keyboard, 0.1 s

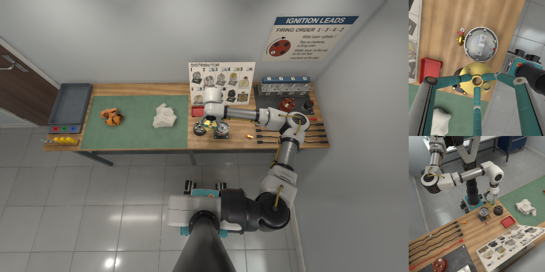R 35 964 443, 0 100 0, -25 0 -97, 24, tips 0 -18 199, 16 9 199, -15 10 199. Base. Camera 1923, 0 93 36, 100 0 0

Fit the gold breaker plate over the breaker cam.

> d16 f2 w2 q3 x14
